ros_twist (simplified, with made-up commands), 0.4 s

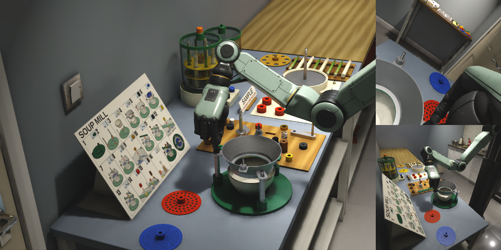R 648 159 164, 0 3 -100, 0 100 3, 0, tips 20 43 149, 22 64 151, 7 52 89, -13 48 80. Base. Camera -66 1457 1059, 46 -74 -49, -87 -50 -6

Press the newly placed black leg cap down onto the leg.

twist: {linear: {x: 0.000, y: -0.001, z: -0.034}, angular: {x: 0.00, y: 0.00, z: 0.00}}
gripper: {position: 0.000}
thumb: {thumb_x: 0.000, thumb_y: 0.016, thumb_z: 0.000}
index: {index_x: 0.000, index_y: 0.000, index_z: 0.000}
middle: {middle_x: 0.000, middle_y: 0.000, middle_z: 0.000}
ring: {ring_x: 0.000, ring_y: 0.000, ring_z: 0.000}
cmd_vel: {linear: {x: 0.000, y: 0.000}, angular: {z: 0.000}}
